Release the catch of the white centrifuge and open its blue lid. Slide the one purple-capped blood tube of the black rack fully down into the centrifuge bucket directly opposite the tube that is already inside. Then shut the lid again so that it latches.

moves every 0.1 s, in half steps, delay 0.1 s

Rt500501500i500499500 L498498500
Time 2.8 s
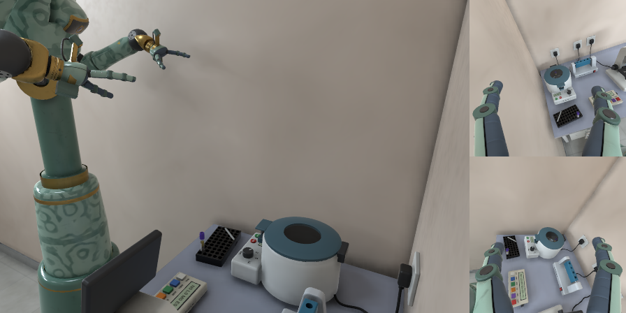C519 R448519395574534558567462437083t500451596i500549597e366516407 L456511497577535447437530428083t500550596i500451597e363516529

R506508505504502506500t500505500i500495500
R519524516511504517500
R530536526516506527500t500504500i500496500
R535542531517506531500t500504500i500496500 L500500498
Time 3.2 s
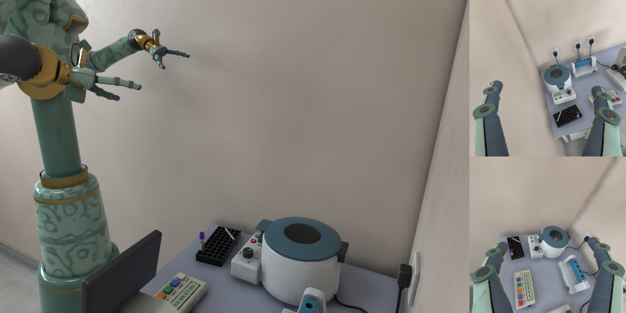C519 R451523398572537558569471433078t500455597i500544597e367517407 L455511497577535447437530428083t500550596i500451597e363516529

R537544535517506531500i500496500
R537542535515508533500t500503500i500496500
R537540539513510533500t500503500i500496500
R538538543511510533500i500496500
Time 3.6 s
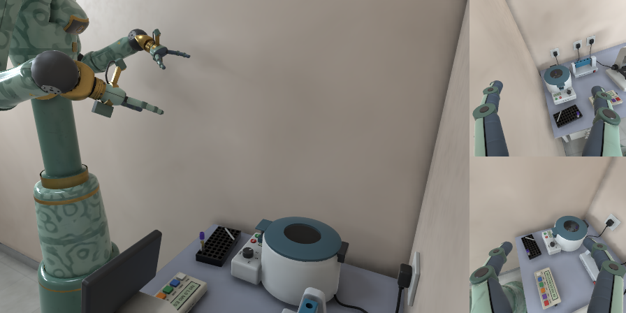C519 R459532406565547559569496428069t500459597i500539597e374520408 L456511497577535447437530428083t500550596i500451597e364516529

R538538545511510533500t500503500i500496500
R538536547509510533500i500496500e548514524
R540534549505512534500t500503500i500496500
R540530551503514534500t500501500i500496500
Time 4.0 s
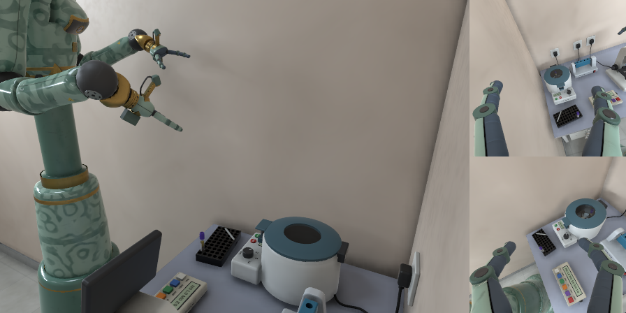C519 R467541416557558558561518423061t500463597i500535597e383523411 L456511497577535447437530428083t500550596i500451597e364516529

R541528553499516532500t500497500i500496500
R541524555497518530500i500496500
R541520555492520529500i500496500
R543516553488522527500i500496500
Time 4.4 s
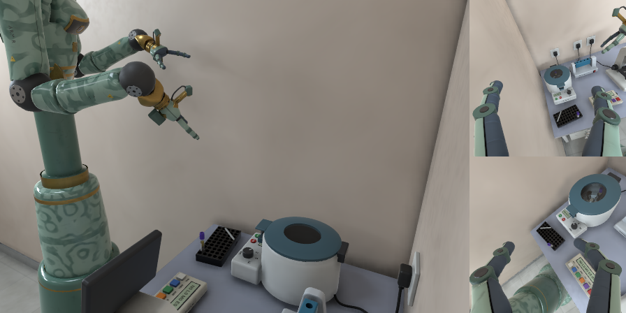C519 R476547428548572551546529416059t500461597i500530597e394524418 L456511497577535447437530428083t500550596i500451597e363516529

R544510548486526521500i500495500
R544502546483528515500i500495500e543494534
R544494542481528510500i500495500e540494517
R543488536478530502500i500495500e537492513
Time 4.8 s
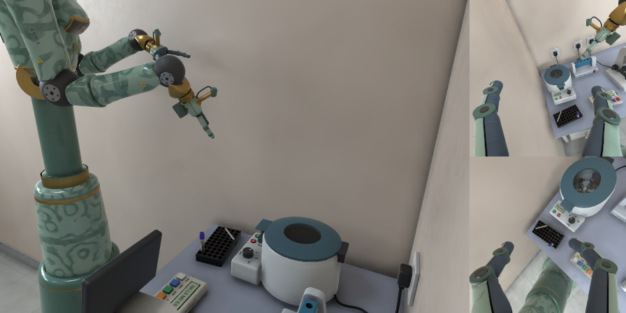C519 R486549438544583533524524406054t500460597i500525597e404523427 L456511497577535447437530428083t500550596i500451597e363516529

R543482530480530496500i500495500e534490519
R541476529481530492500i500495500e532490519
R538470527483528485500i500494500e528490522
R538466523484528481500i500494500e526490522
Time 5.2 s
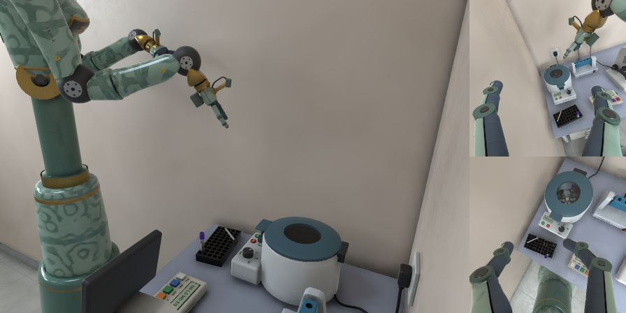C519 R496545445553584510503509400049t500460597i500519597e411522431 L456511497577535447437530428083t500550596i500451597e363516528

R534462521486526477500i500494500e525490514
R532460519488524475500i500494500e521490514
R530458518490522473500i500494500e518488519
R530454518491520471500i500494500e521490510
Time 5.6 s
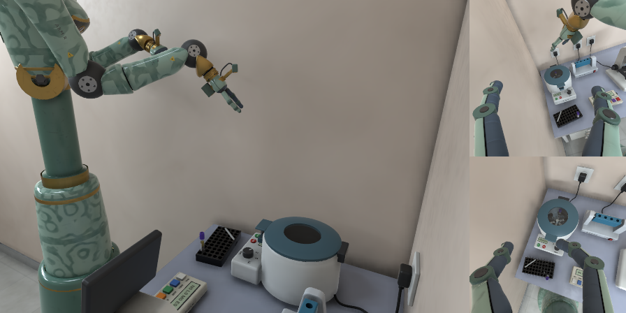C519 R504537450567574491485501401042t500460597i500512597e416519435 L456511497577535447437530428083t500550596i500451597e363516529

R526454518491516471500t500518499i500485493e522492502
R521456514493514470500t500510500i500497500
R515468509496510478500t500507500i500501501
R504484504t500504500
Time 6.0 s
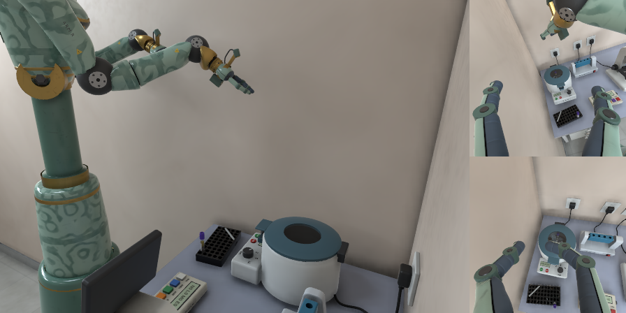C519 R510527454579557478474500404021t500472597i500504595e420518437 L456511497577535447437530428083t500550596i500451597e363516529

hold
R498498496t500505499
Rt500505500i500501500
Rt500505500
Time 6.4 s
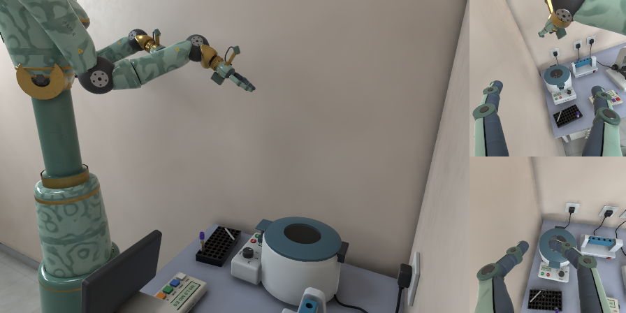C519 R510526454580556477473500404020t500476596i500507597e420517438 L456511497577535447437530428083t500550596i500451597e363516529

R498500496t500505500
R497500494t500505500
Rt500505500
R497498494t500505500
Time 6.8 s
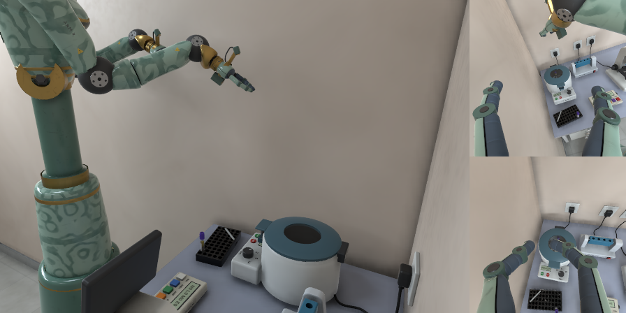C519 R510526454580556477473500404014t500483597i500507597e420517438 L456511497577535447437530428083t500550596i500451597e363516529

Rt500505500
Rt500505500
R498500498t500505500
R498502498t500510496i500486493 L498502498
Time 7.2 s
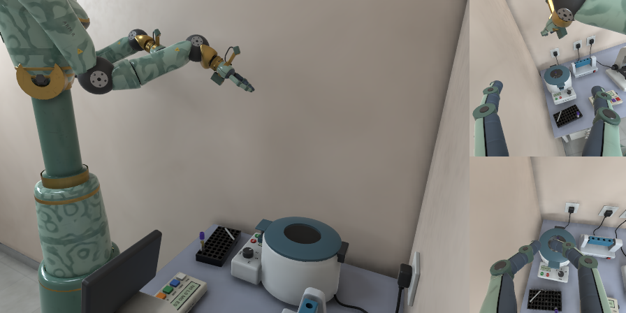C519 R510526454580556477473500404008t500489597i500507597e420517437 L456511497577535447437530428083t500550596i500451597e363516529

R498508498t500520488i500472480e502508500 L498508498e503504512
R498516496t500500501i500503501e502518500 L498516498e504510518
R498522496e502524500 L498520498e503516516
R498526498t500498502i500507503e502528500 L498526496e503522514
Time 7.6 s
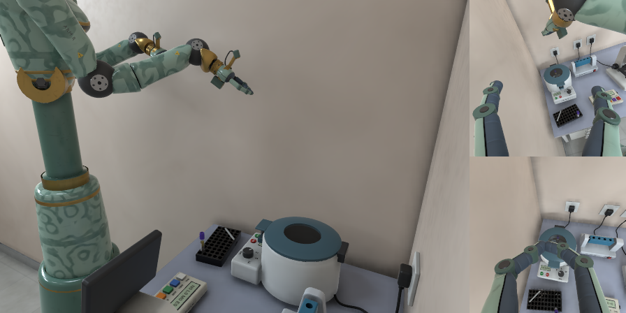C519 R510529454580556477473500404000t500494596i500503595e420519437 L456514497577535447437530428083t500550596i500451597e363517530

R498532498t500499500i500503501e502534500 L498532496e503528512
R498538496e502538500 L498540496e503532512
R498544496e502540500 L498544498e501534512
R498550498e500542500 L498550498e501536510
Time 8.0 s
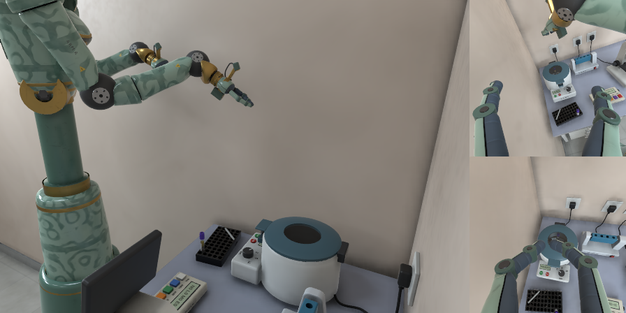C519 R510537454580556477473500404004t500492596i500507597e420526437 L456522497577535447437530428083t500550596i500451597e363523533

R498548498e502542500 L498548496e503538508
R498544496e502542500 L498542496e503538508
R498540496e502540502 L498538498e505538508
R498538498e502540502 L498538498e504538506
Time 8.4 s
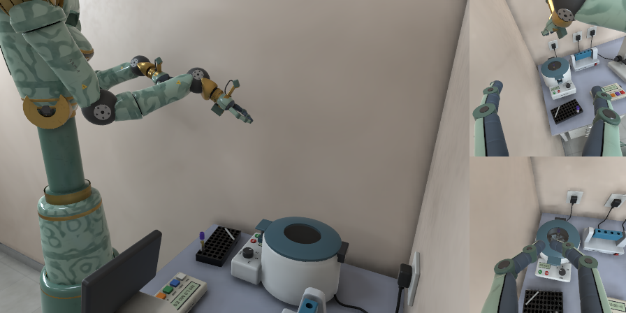C519 R510548453580556477473500404004t500492596i500507597e420536437 L456533497577535447437530428083t500550596i500451597e363531535

R498538498e504540502 L498538496e504538506
R498540496e504540500 L498540496e504538506
R498542496e502540500 L498542498e503538506
R498540498e502540502 L498540498e504538506
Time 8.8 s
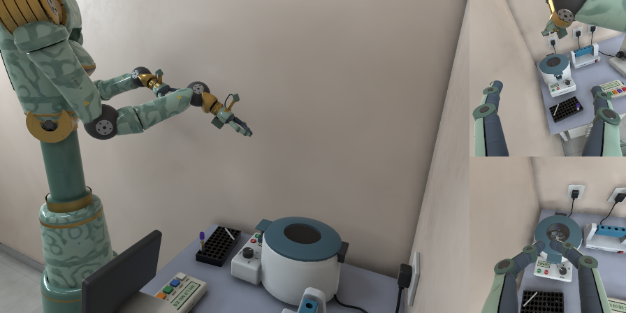C519 R510557454580556477473500404004t500492596i500507597e420545437 L456542497577535447437530428083t500550596i500451597e363539536

R498540498e504540502 L498540496e504538506
R500538498e504540502 L500540496e504538504
R500538496e504540502 L500538498e504538504
R498538496e502540500 L498538498e502538504
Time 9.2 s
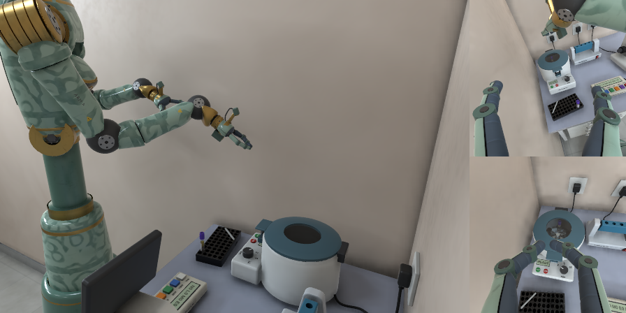C519 R510566454580556477473500404004t500492596i500507597e420554437 L456551497577535447437530428083t500550596i500451597e363547537

R498538496e502540500 L498538496e502538504
R498538498e502540502 L498538496e502538504
R498538498e502540502 L498538498e503538506
R498542498e502542500 L498542498e503538506
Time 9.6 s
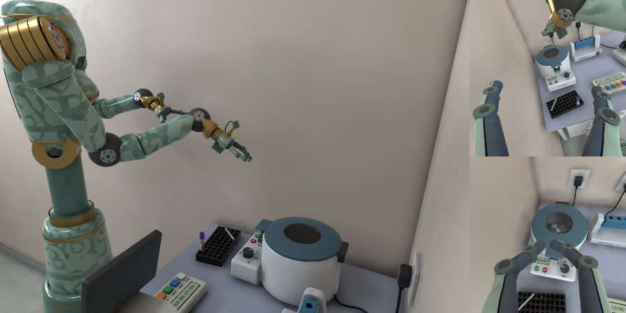C519 R510574454580556477473500404004t500492596i500507597e420563437 L456559497577535447437530428083t500550596i500451597e363555538

R498542498e502542500 L498542496e502540504
R498540496e504542502 L498538498e504540504
R500540496e502542502 L500540498e504540504
R500540498e504542502 L500540498e504540504
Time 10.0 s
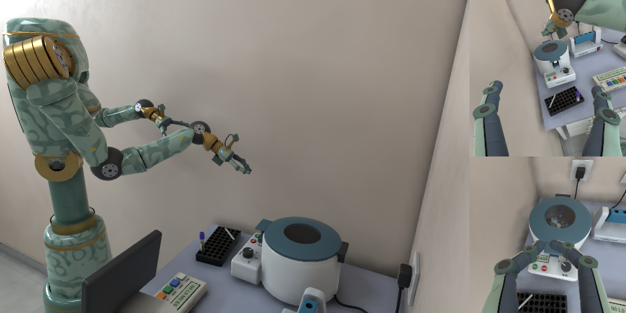C519 R510583453580556477473500404004t500492596i500507597e420572437 L456568497577535447437530428083t500550596i500451597e363564539

R498542498e502542500 L498542498e502540504
R498540498e502542500 L498540496e502540504
R498542496e502542500 L498542496e502540504
R498540496e502542502 L498540498e504540504
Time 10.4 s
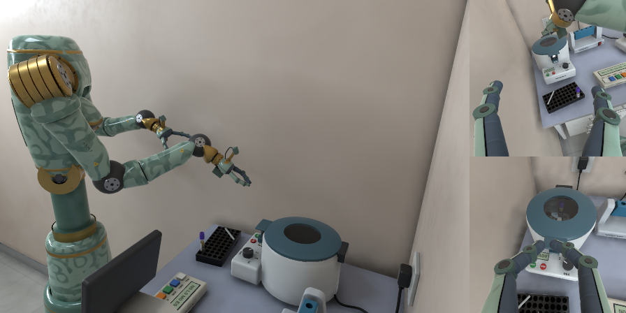C519 R510593454580556477473500404004t500492596i500507597e420581437 L456578497577535447437530428083t500550596i500451597e364572540

R498540498e502542502 L498540498e502540504
R498540498e504542502 L498540498e504540504
R500540498e504542500 L500540498e504540504
R500540498e504542500 L500538496e504538504
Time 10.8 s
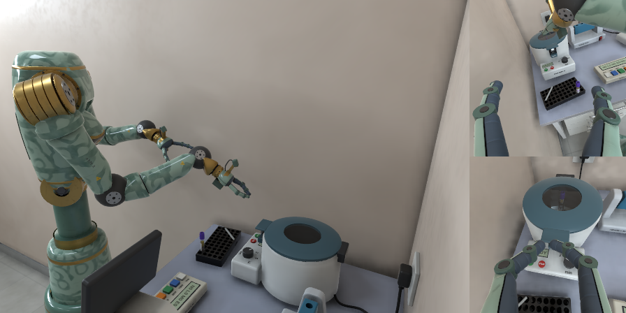C519 R510602454580556477473500404004t500492596i500507597e420591437 L456587497577535447437530428083t500550596i500451597e364581541

R498540498e502540502 L498540496e502538504
R498538496e502542502 L498540498e502538504
R498540496e502542502 L498540498e503538506
R498540498e504542502 L498538496e504538506
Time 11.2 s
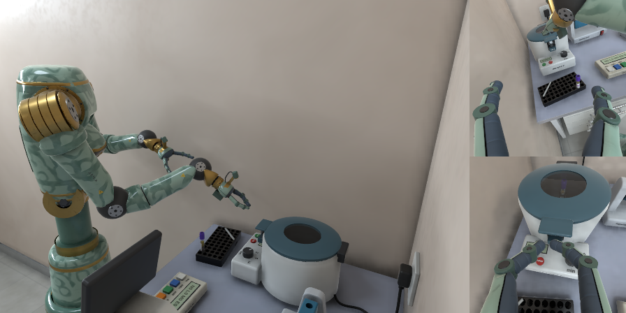C519 R510611453580556477473500404004t500492596i500507597e420600437 L456596497577535447437530428083t500550596i500451597e364589541

R498540498e504542500 L498540496e502540504
R500540498e504542500 L498540498e502540504
R500538498e502542502 L498540498e504538506
R498534498e502542502 L500534498e504538506
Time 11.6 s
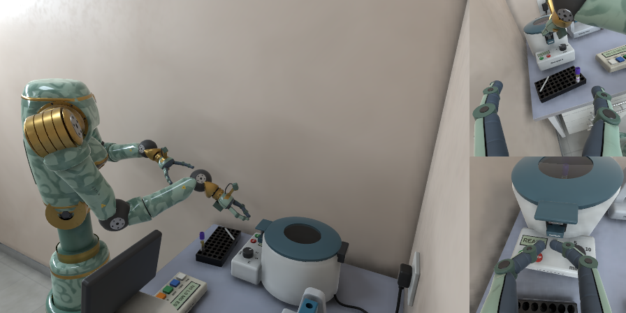C519 R510620454580556477473500404004t500492596i500507597e420609437 L456605497577535447437530428083t500550596i500451597e364597542

R498528498e504540502 L500528498e506538505
R498522498e504534502 L498522498e506530505
R500516498e502522502 L498516498e504518506
R500508498e502510502 L498510498e504508504
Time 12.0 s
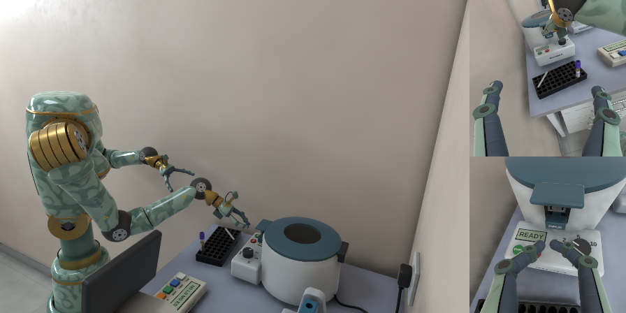C519 R510626454580556477473500404004t500492596i500507597e420618438 L456611497577535447437530428083t500550596i500451597e365605544

Re502502500 Le502500502
hold
hold
R498502496
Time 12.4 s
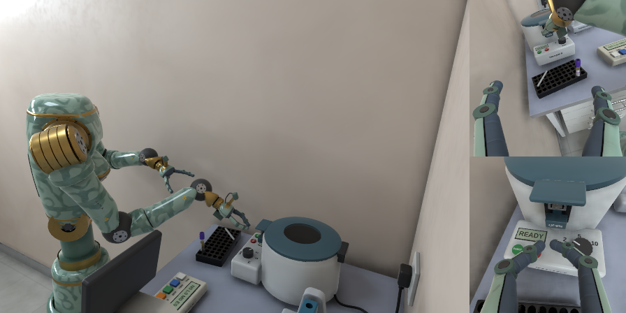C519 R510626454580556477473500404004t500492596i500507597e420619438 L456611497577535447437530428083t500550596i500451597e365606544

hold
R502504496500502498500 L500498496
R517520487500502496500
R530532477497500494500
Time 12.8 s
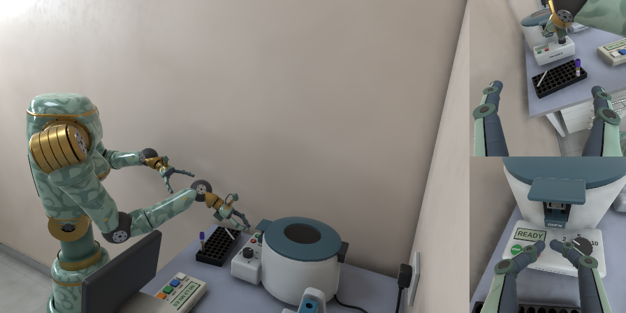C519 R511627453580555477472500404004t500492596i500507597e420619438 L456611497577535447437530428083t500550596i500451597e365606544

R532526475 L498500498
R528514480500500498500
R525504484
R519500486
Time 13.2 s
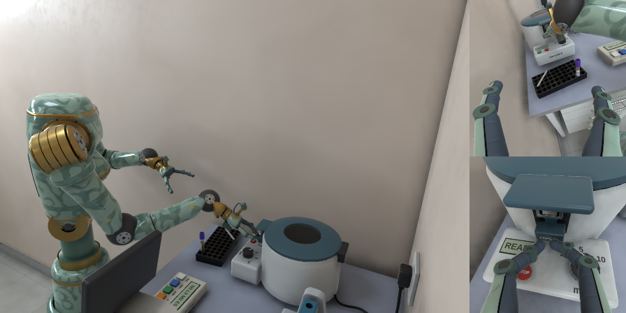C519 R517632449581553476472500404002t500492596i500505595e424618435 L456611497577535447437530428083t500550596i500451597e365606544

R513498489i500505503
R509498491i500506503
Ri500507504
Rt500500501i500508504
R502498496t500492501i500518504
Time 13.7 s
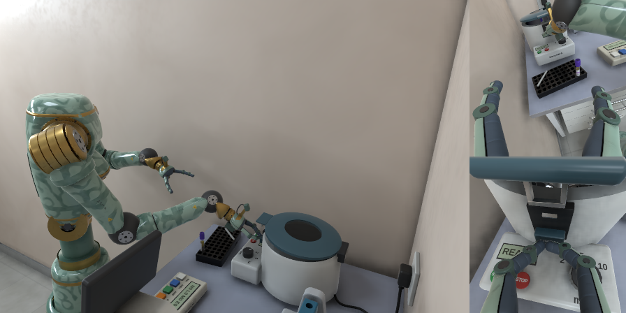C519 R519632448581553477472500404000t500492596i500503594e426618434 L455611497577535447437530428083t500550596i500451597e365606544

R492496501500502498500t500483500i500528503
R484490505t500482499i500531502
R484482505498508496500t500492499i500531501
R490476503497514492500t500499500i500524500
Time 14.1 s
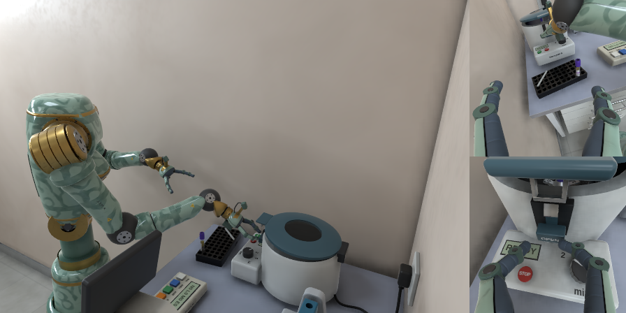C519 R517631449581553475471500404034t500476596i500520596e425618435 L456611497577535447437530428083t500550596i500451597e365606544

R494470501497518490500t500503500i500502500
R498466500497520490500i500490501
R502468498497520490500i500487500 L498498498
R506470496497516492500i500491500
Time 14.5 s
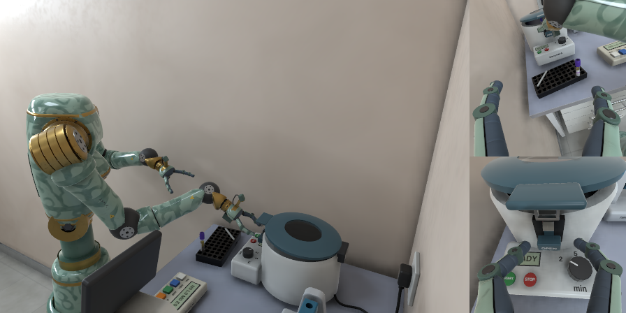C519 R517624450581546463458500409040t500478596i500528597e425617439 L456611497577535447437530428083t500550596i500451597e365606544

R511472491495510492500
R515470489496504494500
R515462489497502494500
R513452489497500494500e522492494
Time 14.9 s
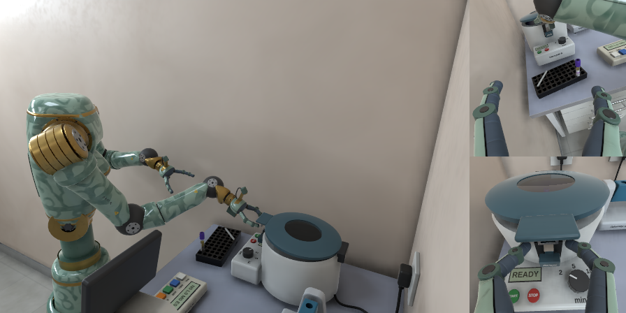C519 R519618448580541457453500412033t500478596i500522597e428615441 L456611497577535447437530428083t500550596i500451597e365606544

R515434489497500492500t500500501i500499500
R519420486495500492500
R527410482495500492500
R532408477495500492500
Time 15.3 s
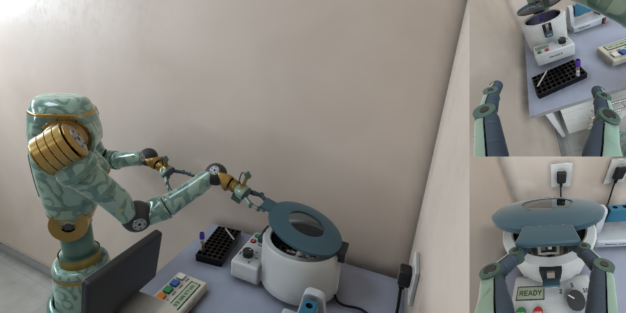C519 R523604446582536456453500412033t500478597i500522597e433612441 L456611497577535447437530428083t500550596i500451597e365606544

R540410475495500490500i500499500
R546414470495500490500
R553418467495500490500
R559426463495500490500e560448479
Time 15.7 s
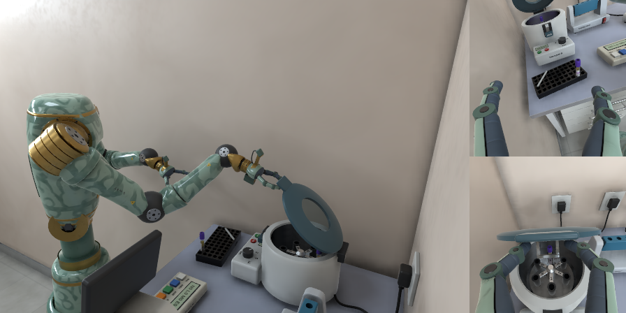C519 R533585441584529454452500412032t500478597i500521597e443605441 L456611497577535447437530428083t500550596i500451597e365606544

R565434460497500490500
R571442458497500490500
R573452456495500492500t500501499
R569462458495500492500
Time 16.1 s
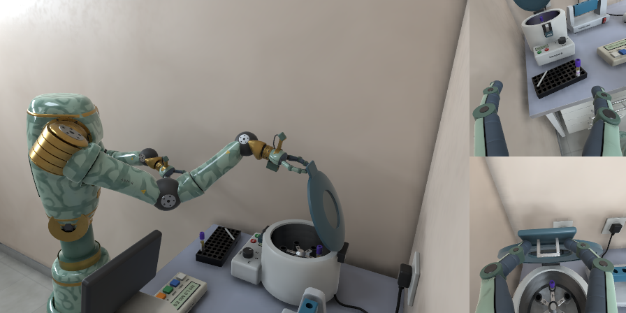C519 R548571433586521453452500412032t500478597i500521597e456593437 L456611497577535447437530428083t500550596i500451597e365606544

R551476466497500494500
R532486477
R513494489500500498500t500499500i500501500
hold
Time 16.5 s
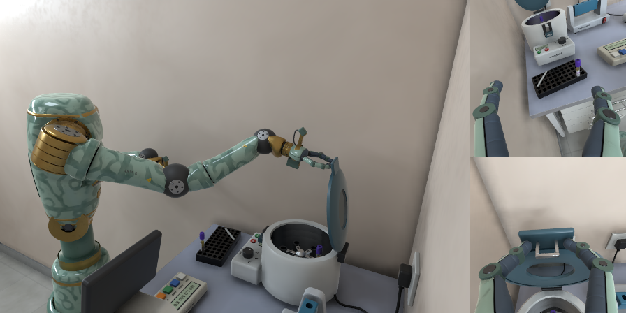C519 R558567427586518453452500412031t500479596i500520597e463581433 L456611497577535447437530428083t500550596i500451597e365606544

hold
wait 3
R496498500
hold
hold
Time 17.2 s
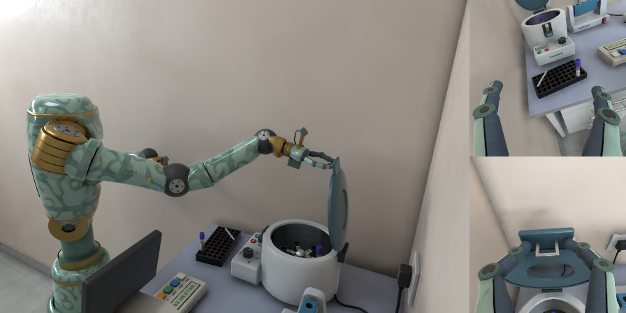C519 R558567427587517453452500412032t500478596i500521597e463581433 L456611497577535447437530428083t500550596i500451597e365606544

R492498501
R467498515500498500500
R438504529500496502500t500501500i500499500
R422520533501490512500t500510498i500485496
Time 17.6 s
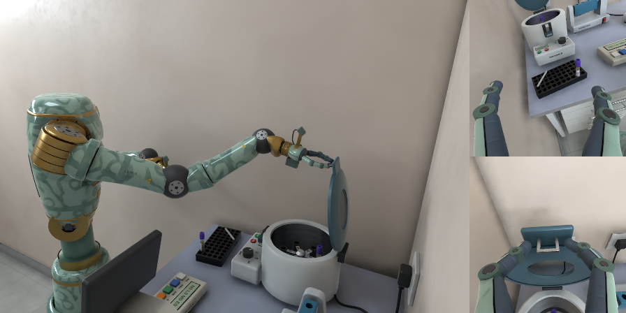C519 R556567429587517454453500412032t500478596i500521597e462584434 L456611497577535447437530428083t500550596i500451597e365606544

R418536531500482522500t500502500i500498500
R422544527500478528500t500513496i500481493e456558506
R426546524503476530500t500497502i500505502e460548501
R428546524503476530500t500496502
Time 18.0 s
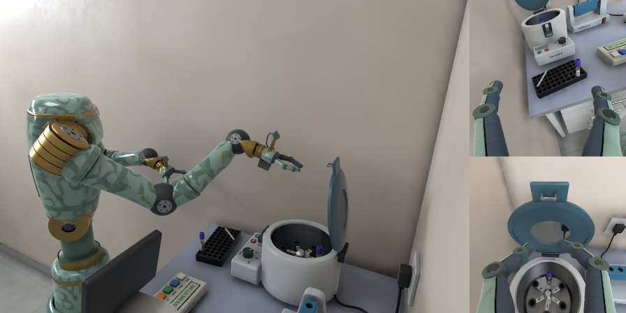C519 R539574436588530464464494407016t500485595i500512595e452598437 L456611497577535447437530428083t500550596i500451597e365606544

R430546524501476530500t500493502
R430546522501476530500
R432546522503476530500
R432546522503476530500
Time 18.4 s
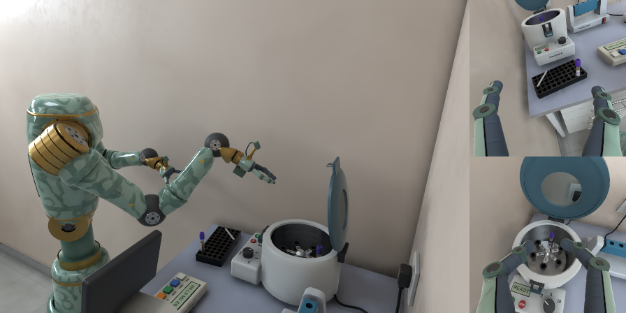C519 R524585442584550480483489402026t500481596i500518597e443606438 L456611497577535447437530428083t500550596i500451597e365606544

R432546522503476530500
R432546524503476530500e468522501
R434546524501476530500
R432548522501476530500
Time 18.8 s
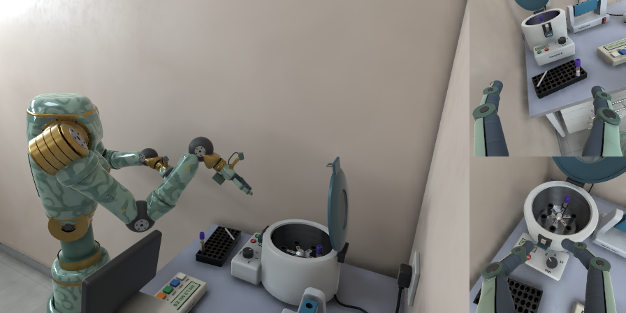C519 R509595447574568495504489401027t500481596i500518597e435612439 L456611497577535447437530428083t500550596i500451597e365606544

R432548524503474530500
R430548524503474530500
R430550524502476528500
R432558524502480524500e449520494
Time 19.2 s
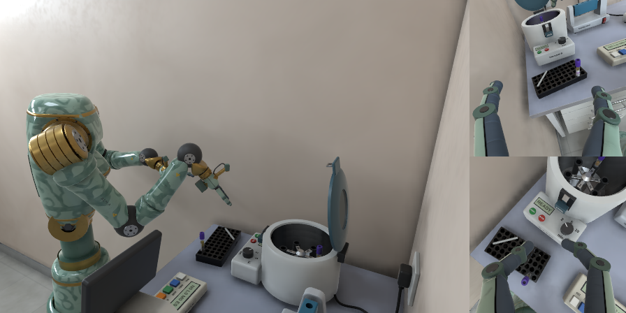C519 R494606453556582508525493403027t500481596i500519597e427616440 L456611497577535447437530428083t500550596i500451597e365606544

R434566522502484520500e448526474
R441572519501492512500e448528456
R451574514501496506500e446524452
R463564511e451514466
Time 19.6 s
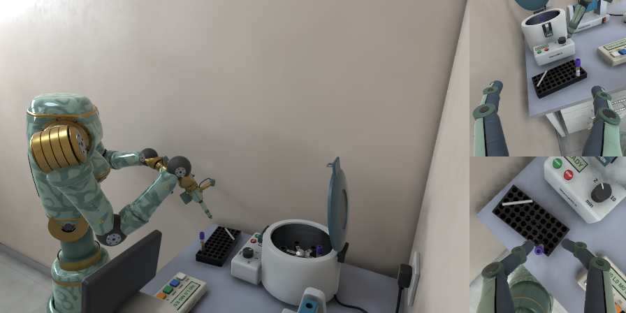C519 R480620458543589514536498407027t500481596i500519597e415621435 L456611497577535447437530428083t500550596i500451597e365606544

R473550508e464508473
R484528503e483504483
Re497502492
hold
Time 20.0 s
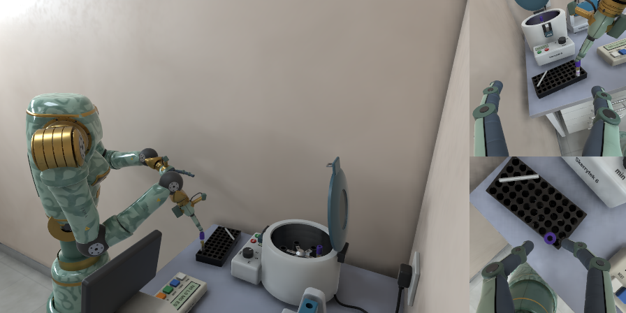C519 R474631460542590515537498407027t500481596i500519597e407624429 L456611497577535447437530428083t500550596i500451597e365606544

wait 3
R500498498
hold
hold
R504512498
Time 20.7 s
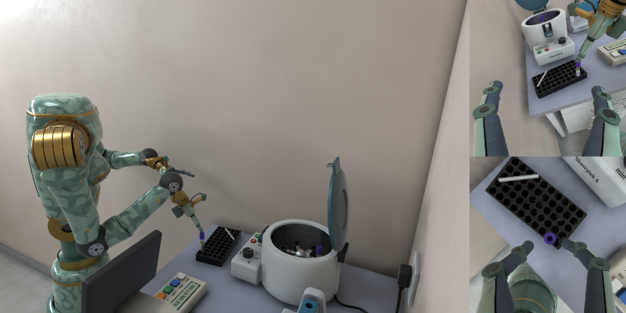C519 R474631460542590515537498407027t500481596i500519597e407624429 L456611497577535447437530428083t500550596i500451597e365606544

R508526497
R506530497
R502526498
R500514498
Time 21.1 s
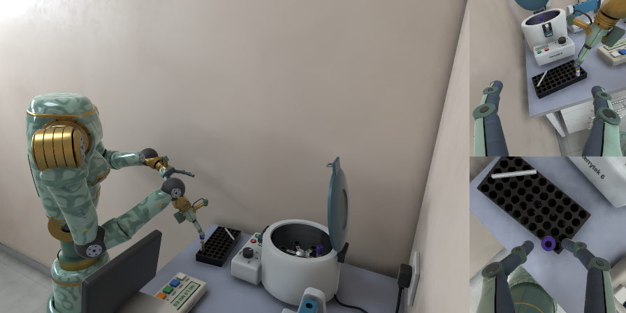C519 R475637460542590515537498407027t500481596i500519597e406624428 L456611497577535447437530428083t500550596i500451597e365606544

hold
hold
Rt500505500i500494500
hold
Rt500505500i500494500
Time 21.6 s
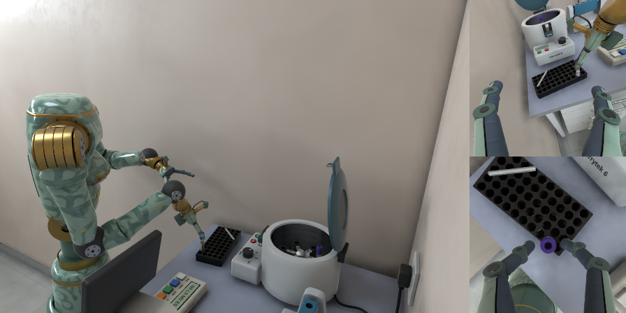C519 R475638460542590515537498407022t500483596i500516597e406624428 L456611497577535447437530428083t500550596i500451597e365606544

Rt500505500i500494500
Rt500505500i500494500
Rt500505500i500494500
Rt500503499i500494498
Rt500507497i500488494
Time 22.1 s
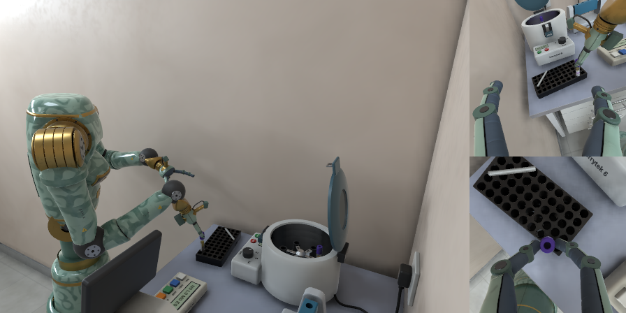C519 R475638460542590515537498407012t500488597i500511598e406624428 L456611497577535447437530428083t500550596i500451597e365606544

Rt500509495i500485492e505500494
Re523502464
Rt500511496i500486494e543500434
R500498498t500511496e554492423
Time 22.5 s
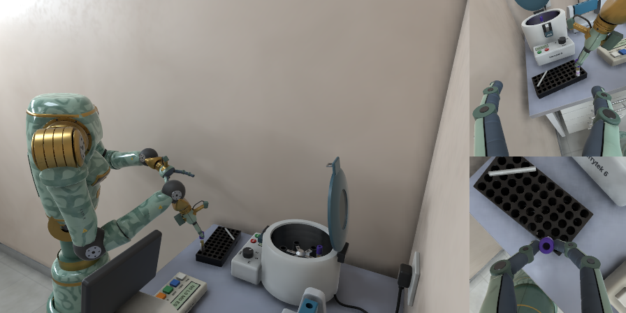C519 R475638460542590515537498407010t500488596i500509597e408624424 L456611497577535447437530428083t500550596i500451597e365606544

Re558484425
Re562478430
Re563472436
Re563464442
